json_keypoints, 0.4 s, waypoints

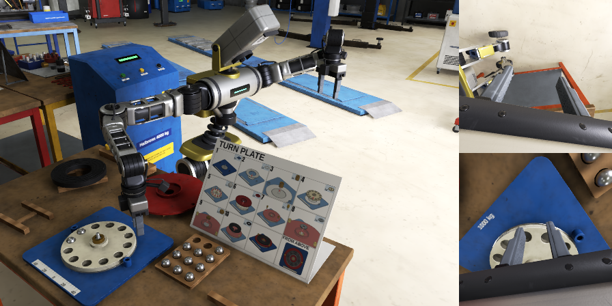R 272 -634 70, 0 0 -100, 92 -38 0, 34. L 390 201 317, 0 0 -100, 97 -26 0, 70. Base. Camera 1100 -1151 793, -60 66 -45, 74 68 1
{"right": {"points": [272.4, -633.6, 189.9, 247.0, -623.6, 70.0, 297.3, -644.3, 69.9]}, "left": {"points": [390.1, 200.1, 437.2, 433.7, 189.0, 317.1, 346.4, 212.0, 317.2]}, "base": [0.0, 0.0, 0.000]}

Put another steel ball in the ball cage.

{"right": {"points": [393.5, -552.4, 168.3, 366.8, -546.7, 48.4, 420.0, -558.1, 48.3]}, "left": {"points": [390.2, 200.2, 437.0, 433.8, 189.0, 316.9, 346.4, 212.1, 317.0]}, "base": [-0.2, 0.0, 0.000]}
